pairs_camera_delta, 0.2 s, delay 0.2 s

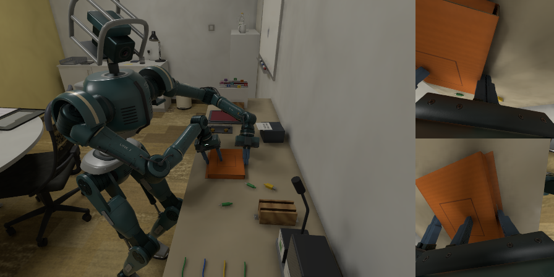R 30 101 1145, 32 82 48, -94 24 23, 56. L 178 111 1139, -8 99 -12, 100 7 -4, 1. Base. Camera 1435, -2 -88 -47

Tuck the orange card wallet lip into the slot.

R: position x=-4 y=+1 z=-1 rotation rx=+0.2 ry=-0.4 rz=+1.3 grip=+14 | L: position x=+7 y=+1 z=-2 rotation rx=+0.0 ry=+0.2 rz=+1.3 grip=+6 | base forward=+0 left=+0 turn_left=+0.0
